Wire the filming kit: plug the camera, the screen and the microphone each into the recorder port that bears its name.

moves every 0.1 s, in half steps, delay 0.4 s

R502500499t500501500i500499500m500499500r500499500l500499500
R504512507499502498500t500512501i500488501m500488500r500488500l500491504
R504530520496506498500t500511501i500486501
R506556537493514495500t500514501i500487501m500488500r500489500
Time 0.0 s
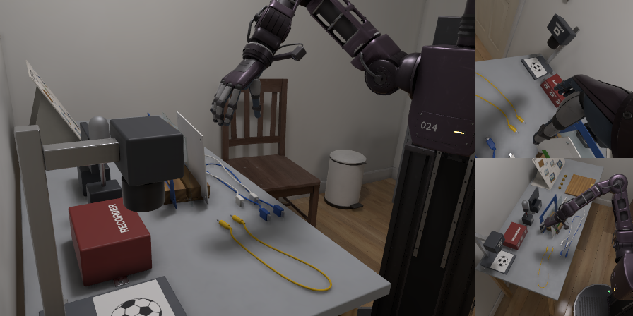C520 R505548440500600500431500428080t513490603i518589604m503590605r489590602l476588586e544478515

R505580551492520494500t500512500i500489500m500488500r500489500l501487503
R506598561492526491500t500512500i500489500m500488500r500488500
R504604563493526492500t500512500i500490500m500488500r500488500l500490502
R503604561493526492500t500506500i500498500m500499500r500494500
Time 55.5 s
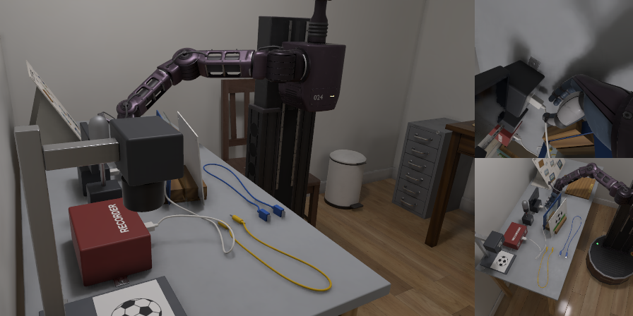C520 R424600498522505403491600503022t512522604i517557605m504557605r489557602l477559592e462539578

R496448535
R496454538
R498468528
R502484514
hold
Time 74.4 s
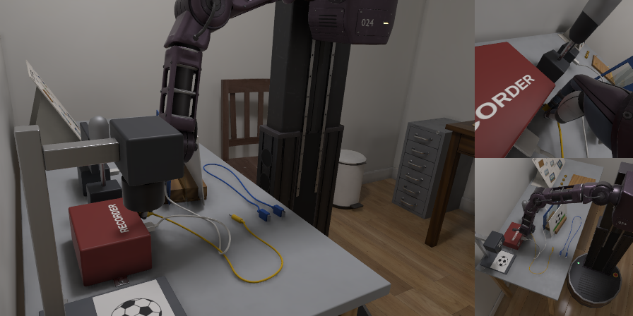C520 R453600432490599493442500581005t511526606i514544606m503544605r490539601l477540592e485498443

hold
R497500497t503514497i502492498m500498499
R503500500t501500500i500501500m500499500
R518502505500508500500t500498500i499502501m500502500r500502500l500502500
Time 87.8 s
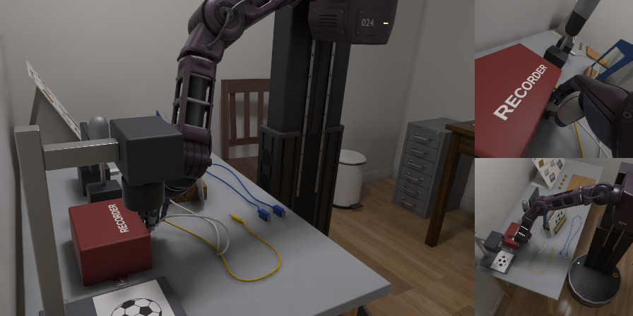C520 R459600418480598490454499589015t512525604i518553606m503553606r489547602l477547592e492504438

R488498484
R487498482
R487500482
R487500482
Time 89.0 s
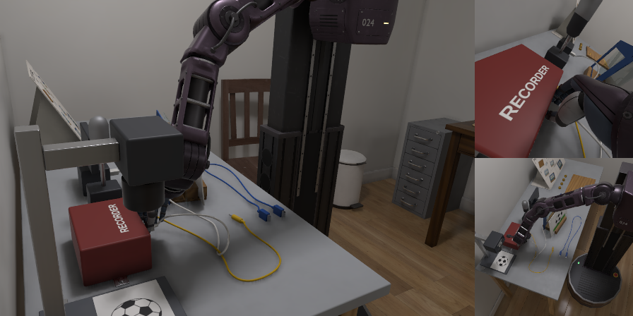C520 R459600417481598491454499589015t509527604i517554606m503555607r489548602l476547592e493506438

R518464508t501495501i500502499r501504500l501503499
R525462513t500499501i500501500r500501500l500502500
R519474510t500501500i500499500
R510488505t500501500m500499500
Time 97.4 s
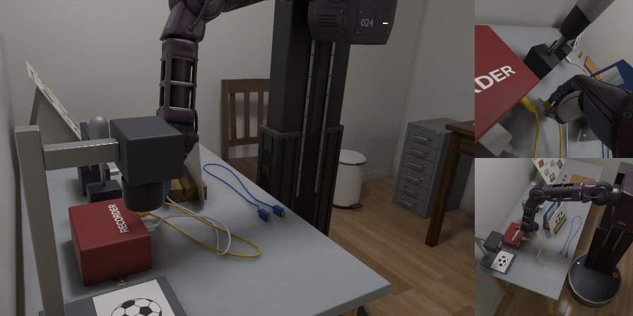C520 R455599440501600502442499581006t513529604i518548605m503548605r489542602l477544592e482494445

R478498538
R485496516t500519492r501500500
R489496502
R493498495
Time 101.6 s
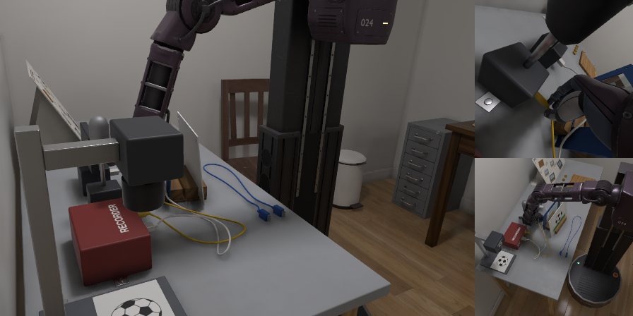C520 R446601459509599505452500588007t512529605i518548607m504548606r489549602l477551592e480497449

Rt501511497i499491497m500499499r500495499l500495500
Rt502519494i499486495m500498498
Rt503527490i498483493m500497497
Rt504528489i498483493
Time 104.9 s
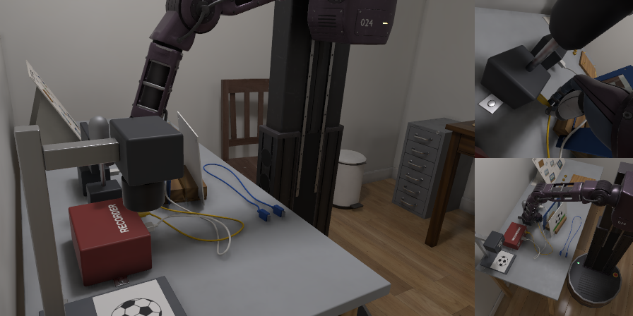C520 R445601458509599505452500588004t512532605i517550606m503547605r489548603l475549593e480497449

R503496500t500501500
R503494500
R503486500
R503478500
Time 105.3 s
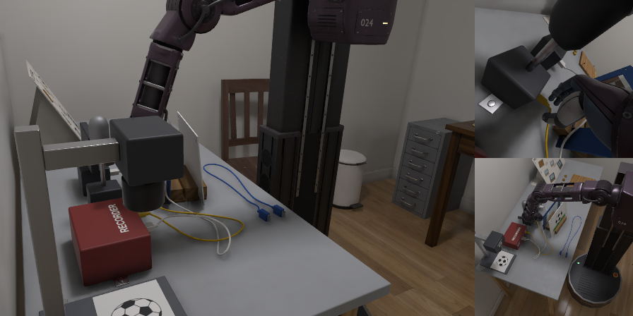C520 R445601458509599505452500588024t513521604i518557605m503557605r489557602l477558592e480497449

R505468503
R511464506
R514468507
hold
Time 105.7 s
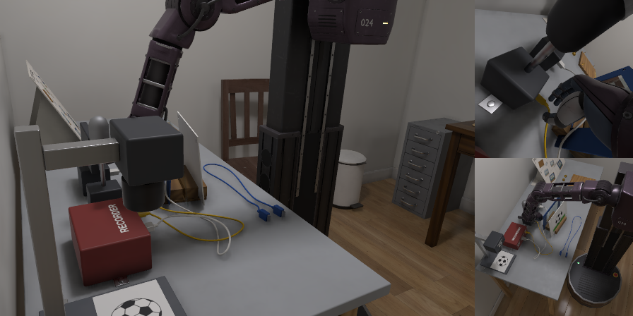C520 R445599458509599505452500588022t513522604i518557606m503557605r489557602l477559592e480496449

hold
hold
hold
R503498500
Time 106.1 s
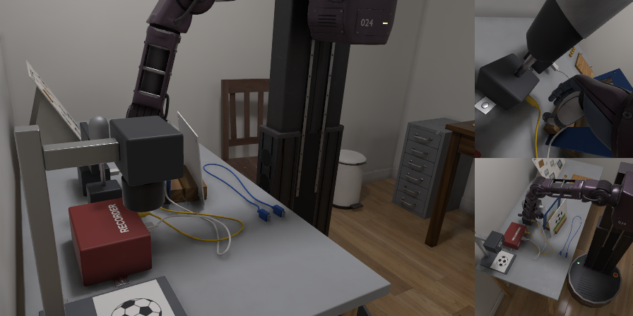C520 R446594459509599505452500588022t513522604i518557606m503557605r489557602l477559592e478489449

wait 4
R503498497
hold
hold
hold
R503478500t500495500i500505500m500505500r501505500l500505500
R504454502
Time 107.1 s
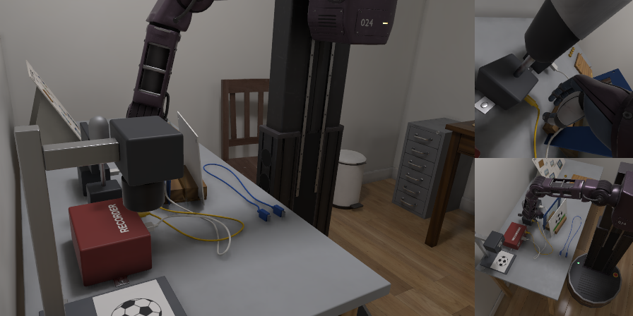C520 R447593459509599505452500588022t513522604i518557606m503557605r489557602l477559592e478488449

R506422500m500504500
R510402502
R514390504e487398527
R521390506e492396536
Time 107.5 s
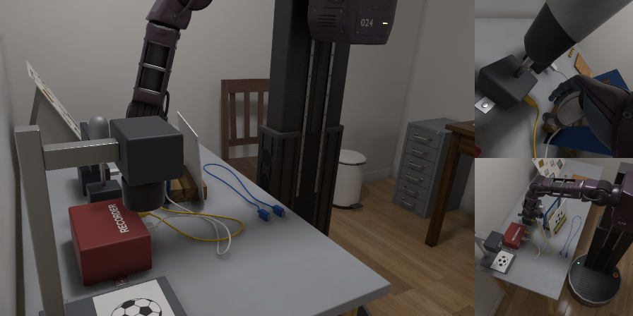C520 R446591458509599505452500588026t513520604i518559606m503559605r489559602l477561592e478487449

R529394506
R536396508
R546400510
R553406512
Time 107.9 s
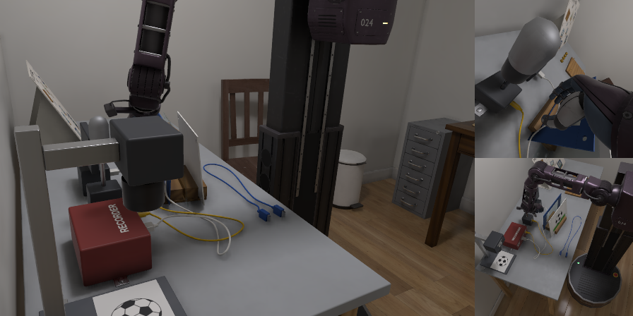C520 R448573459509599505452500588032t513517604i518562606m503562605r490562602l477564592e475469452

R550424512
R542444508
R528464505
R517480501
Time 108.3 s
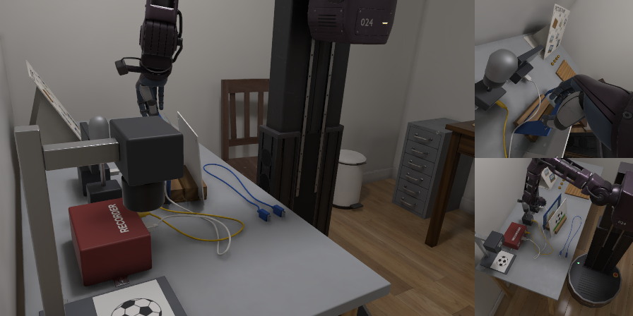C520 R455553460509599505452500588032t513517604i518562606m503562605r490562602l477564592e476450460

R508492501
hold
R503498500
hold
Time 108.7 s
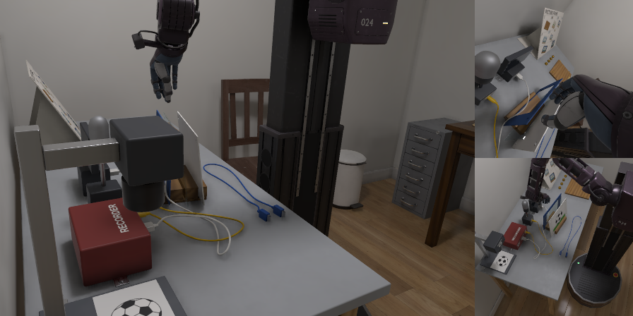C520 R462543462509599505452500588032t513517604i518562606m503562605r490562602l477564592e480438464

hold
B502501499
B507504494
B514509486
B522514478
B531519471
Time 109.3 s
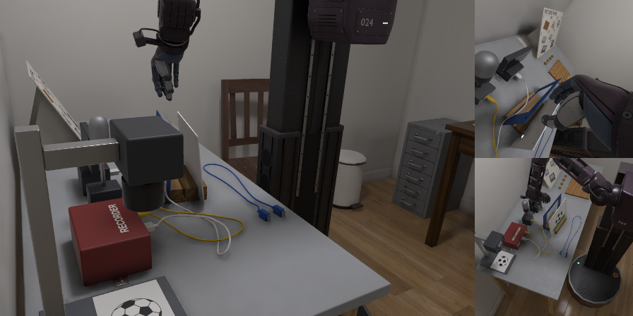C520 R462542462509599505452500588032t513517604i518562606m503562605r490562602l477564592e480437464

B538523465
B545526458
B550528453
B556531448
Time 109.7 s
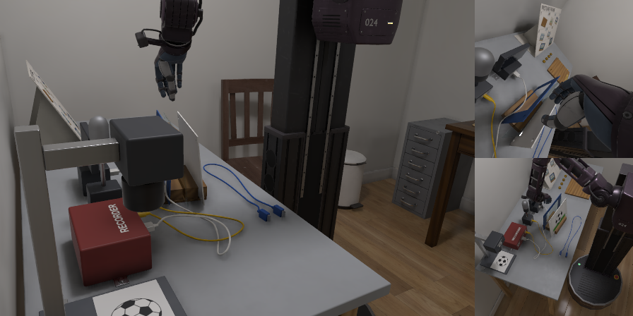C520 R465542463510599505455500589032t513517604i518562606m503562605r490562602l477564592e484437465

B559534445
B562535442
B564536440
B565536439
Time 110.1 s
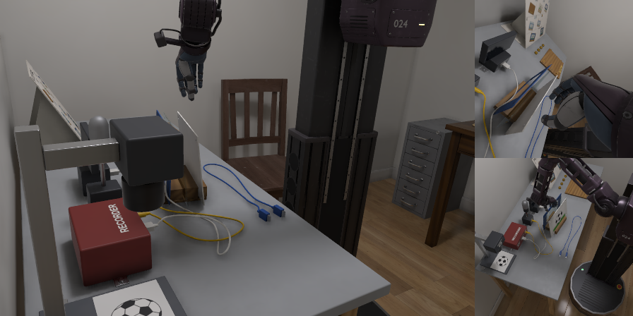C520 R477542465510599504466500594032t513517604i518562606m503562605r490562602l477564592e495437464

B564536441
B563535441
B560534444
B557532447
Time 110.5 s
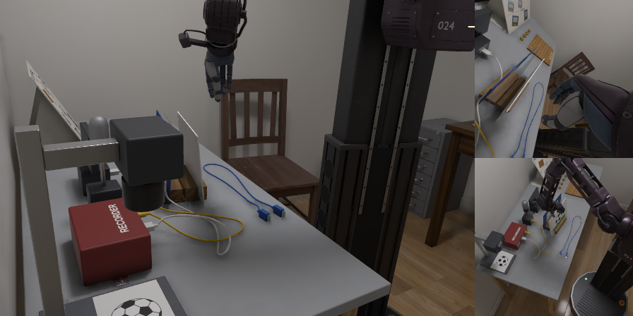C520 R493542465511599502481500598032t513517604i518562606m503562605r490562602l477564592e510437461

B553530451
B548527455
B541524461
B534521467
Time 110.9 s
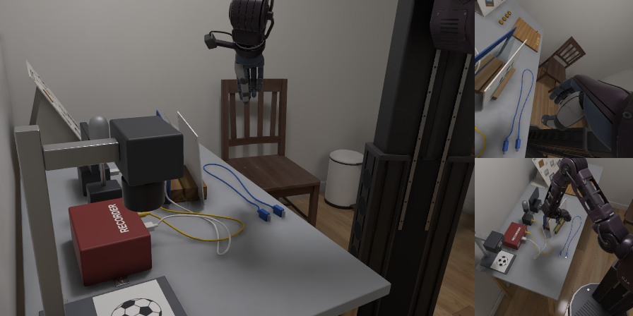C520 R509542462511599500498500600032t513517604i518562606m503562605r490562602l477564592e526437456

B527516475
B519512482
B511507489
hold
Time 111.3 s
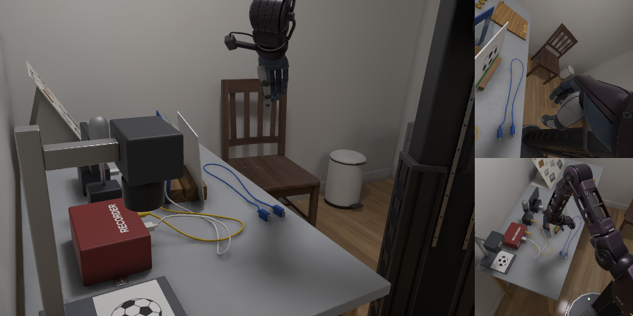C520 R521542458511599499511500599032t513517604i518562606m503562605r490562602l477564592e537438450

hold
hold
hold
hold
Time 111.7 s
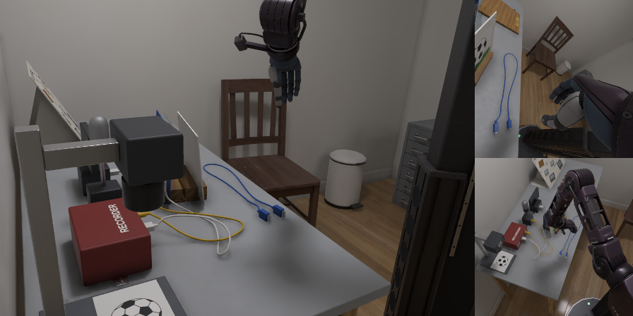C520 R526542456511599499517500599032t513517604i518562606m503562605r490562602l477564592e541438447

hold
hold
hold
hold
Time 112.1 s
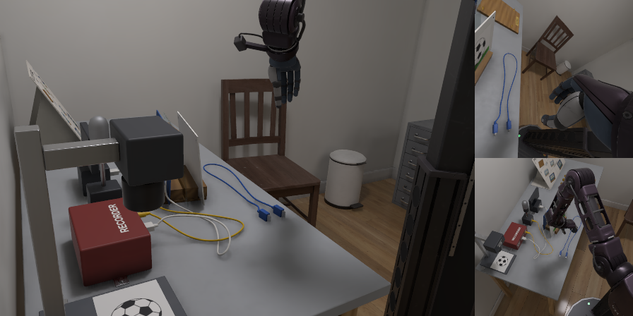C520 R526542457511599498517500599032t513517604i518562606m503562605r490562602l477564592e542437447

R502500499499498498500
R500502497493492498500
R496508495486482496500
R493514492479472494500e502498506
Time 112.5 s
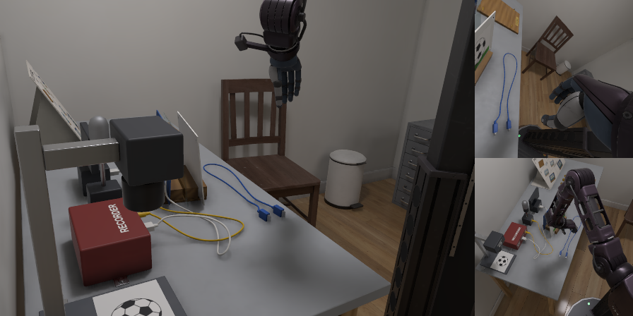C520 R526542457511599498517500599032t513517604i518562606m503562605r490562602l477564592e542437447

R489518491472460493500e502498506
R485518489466446492500e505496509
R484516485462434493500e509494513
R484514485461424495500e510494518
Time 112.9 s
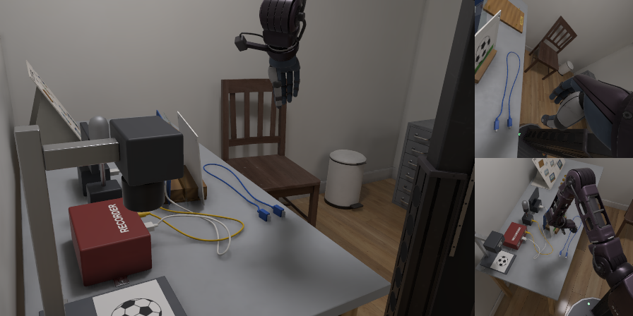C520 R526543456512599495512504599032t513517604i518562606m503562605r490562602l477564592e542437448

R485508486459414499500e513494521
R487502488461406505500e514494522
R491496489465400512500e514494522
R494492490468396518500e514494522
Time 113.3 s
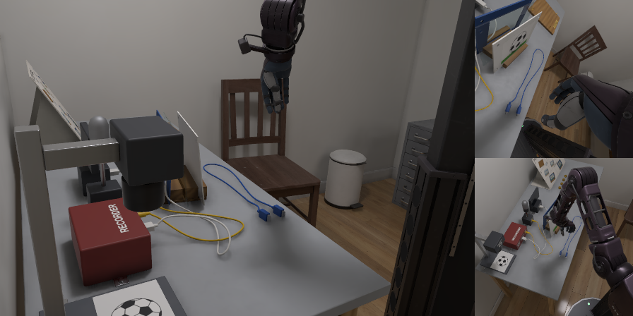C520 R523547454522595480480525595032t513517604i518562606m503562605r490562602l477564592e543436450

R499486490471396525500e514496522
R499482493475400532500e514496522
R505478493481404536500e515498524
R506476495485414537500e513498521
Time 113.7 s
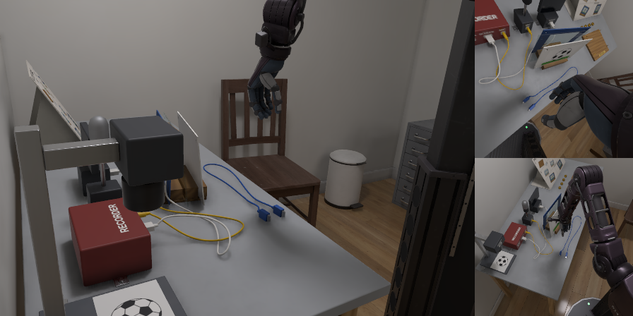C520 R520547452535590473431544558032t513517604i518562606m503562605r490562602l477564592e546435454

R506476498489424539500e510498518
R506476498490436538500e508500515
R506480498492448534500e505504512
R506482498494462527500e504502507
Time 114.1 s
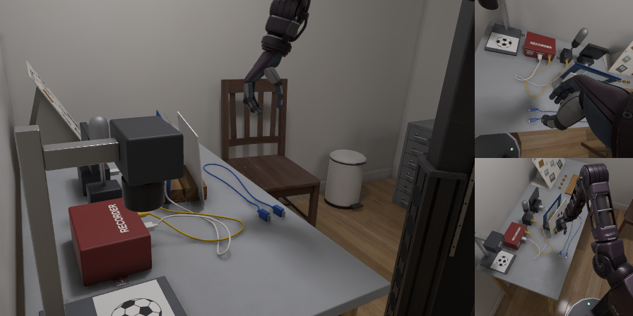C520 R520544451533593482406533494032t513517604i518562606m503562605r490562602l477564592e549434458

R504488499497476518500e503500503
R503492497501488510500
hold
hold
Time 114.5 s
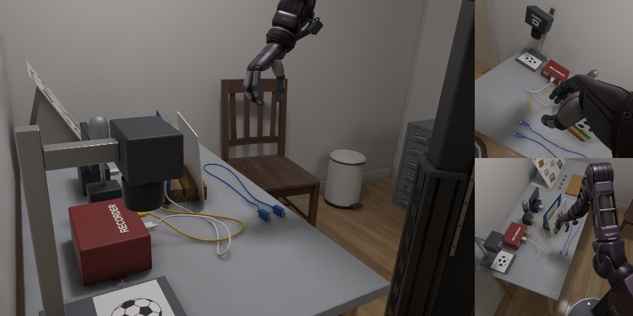C520 R520540451516598487413508451032t513517604i518562606m503562605r490562602l477564592e551433461

R503500497500500500500
hold
hold
R500504497
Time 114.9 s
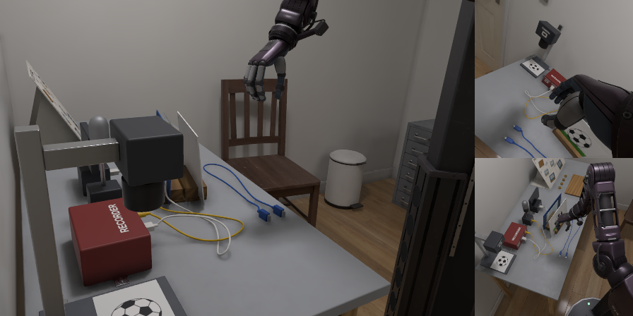C520 R520538451509599488419500442032t513517604i518562606m503562605r490562602l477564592e552433462

R500512497e497516500
R502522499e497526500
R503532497e499536498
R503542497e497544500
R502552496e496554501
R503556497e494558502
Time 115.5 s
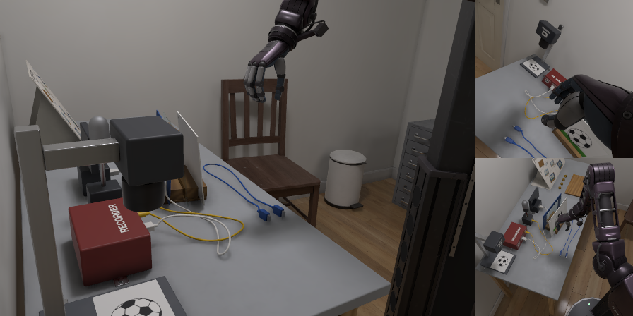C520 R520539451509599487419500442032t513517604i518562606m503562605r490562602l477564592e552434462

R503552497e496554501
R503546497e497550500
R502542496e499546498
R503544497e497548500
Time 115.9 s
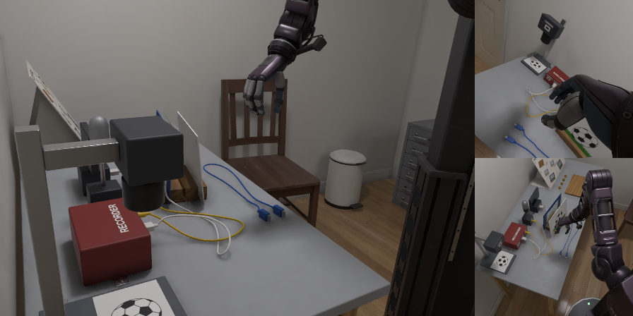C520 R520547451509599487419500442032t513517604i518562606m503562605r490562602l477564592e551442462

R502544499e497548500
R502542499e499546498
R500544497e499548498
R502548496e497550500
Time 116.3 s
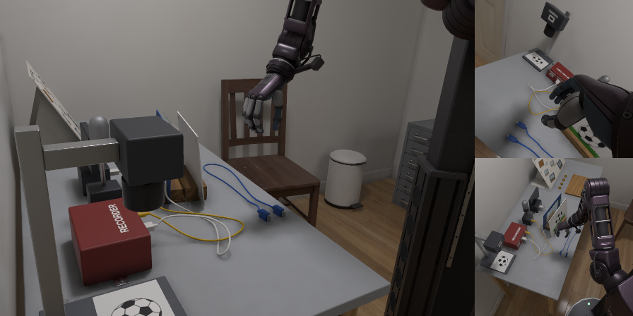C520 R520557451509599487419500442032t513517604i518562606m503562605r490562602l477564592e551451462

R503546497e497550500
R503542497e499546498
R502544499e499548498
R502544496e499548498
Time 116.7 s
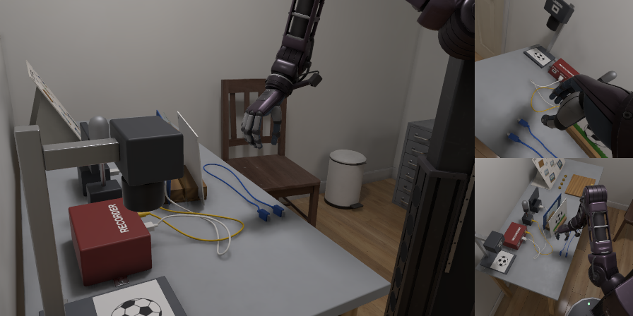C520 R520566451509599487419500442032t513517604i518562606m503562605r490562602l477564592e551460462

R502546499e499548498
R503544497e499548498
R502548499e497552500
R502546496e499548498
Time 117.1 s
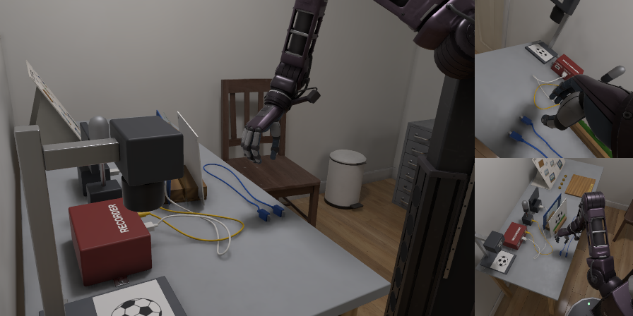C520 R520575451509599487419500442032t513517604i518562606m503562605r490562602l477564592e551469462

R502548499e497552500
R503544497e499548498
R502546499e497548500
R502544496e499546498
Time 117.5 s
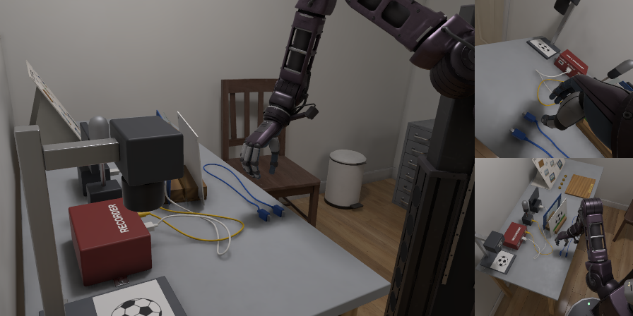C520 R520584451509599487419500442032t513517604i518562606m503562605r490562602l477564592e551478462

R502540499e502544499
R502532499e505538496
R502522499e502526496
Re500516497
